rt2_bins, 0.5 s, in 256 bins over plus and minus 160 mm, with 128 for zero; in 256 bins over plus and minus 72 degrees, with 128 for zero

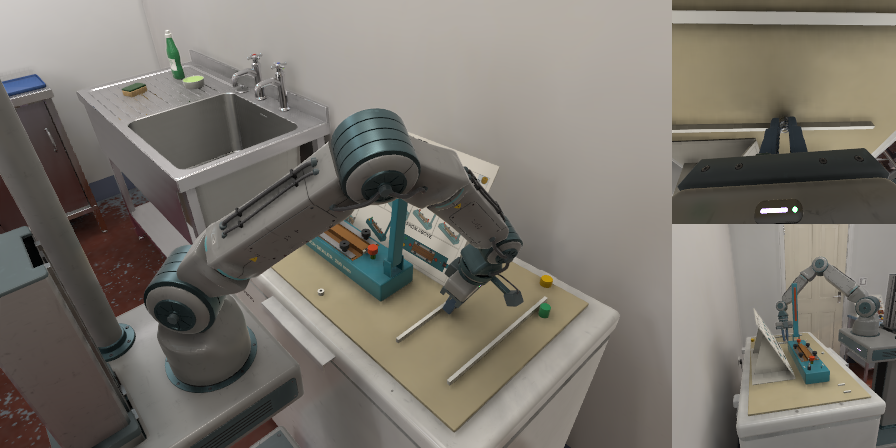R 522 -173 33, -4 32 -95, -99 -10 0, 12. Base. Camera -73 -601 764, 48 66 -58, 78 -62 -6

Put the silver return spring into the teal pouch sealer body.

0 119 131 141 125 131 117 235 128 128 128
